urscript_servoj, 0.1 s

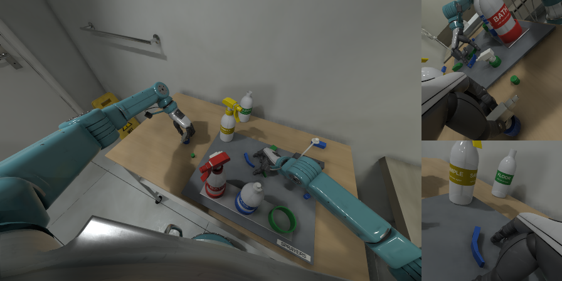R joints 27 38 -48 110 24 -54 62, 464 -118 849, 0 41 -91, 100 0 0, 49, tips 15 4 125, 15 93 127, 6 43 72. L joints 68 28 -65 45 103 -82 -96, 541 224 877, 1 0 -100, 23 97 0, 13, tips 16 -32 124, 21 -61 125, 4 -60 126. Torso joints 348. Base. Camera 128 15 1397, 61 12 -78, 20 -98 0
servoj([0.4714, 0.6703, -0.8361, 1.9162, 0.4198, -0.9499, 1.0887]) # right
rq_move(126) # right
set_thumb([0.015, 0.004, 0.125]) # right
set_index([0.015, 0.093, 0.127]) # right
set_middle([0.006, 0.043, 0.072]) # right
servoj([1.1877, 0.4925, -1.1365, 0.7812, 1.7930, -1.4315, -1.6704]) # left
rq_move(220) # left
set_thumb([0.016, -0.032, 0.124]) # left
set_index([0.021, -0.061, 0.125]) # left
set_middle([0.004, -0.060, 0.126]) # left
set_torso([0.348])
set_base([0.000, 0.000, 0.0000])

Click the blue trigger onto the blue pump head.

rq_move(67) # right
set_thumb([0.015, -0.013, 0.122]) # right
set_index([0.015, 0.106, 0.124]) # right
set_middle([0.006, 0.043, 0.074]) # right
servoj([1.2011, 0.5155, -1.1289, 0.8323, 1.7928, -1.4474, -1.6295]) # left
rq_move(254) # left
set_thumb([0.016, -0.044, 0.121]) # left
set_index([0.020, -0.053, 0.123]) # left
set_middle([0.005, -0.055, 0.124]) # left
